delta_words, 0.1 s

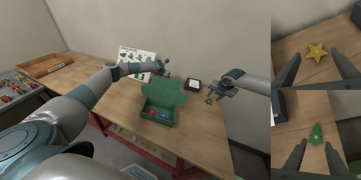R 584 508 458, 31 91 29, 67 1 -74, 47. L 286 514 721, 47 74 47, 71 0 -70, 77. Base. Head 26 43. Camera 593, 0 69 73, 100 0 0

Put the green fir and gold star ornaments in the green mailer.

R right 13 down 22 away 12 tipaway 3 ccw 2 tipright 3 open 26 L right 9 down 22 away 9 open 24 B500500500
